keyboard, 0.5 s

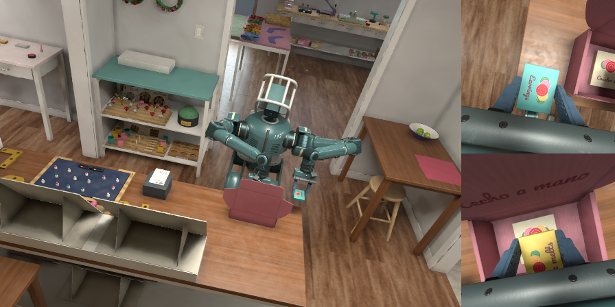R 296 1129 1167, -5 93 -37, -99 1 16, 54. L 523 1093 1206, -6 94 -34, -99 -1 16, 53. Base. Camera 1233, 9 59 80, 99 -16 0

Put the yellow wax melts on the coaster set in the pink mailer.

R> d5 f64 s26 z15 L> x10
